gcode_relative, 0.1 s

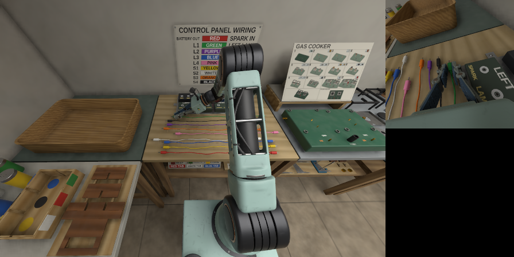R 570 224 22, -1 82 -57, 100 1 0, 15. Base. Camera -3 134 565, 65 0 -76, -1 -100 0

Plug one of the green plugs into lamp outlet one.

G91 G1 X-0.5 Y0.1 Z-0.1 A-0.3 B0.0 C0.1 S0.0
